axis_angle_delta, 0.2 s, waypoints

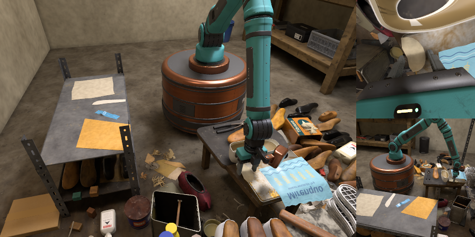R 826 -97 40, 0 0 -100, -3 100 0, 59. Camera 1382 -528 777, -78 19 -59, 24 97 0

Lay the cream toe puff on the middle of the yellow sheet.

position: 0.0 0.0 0.0; gripper: 5.6
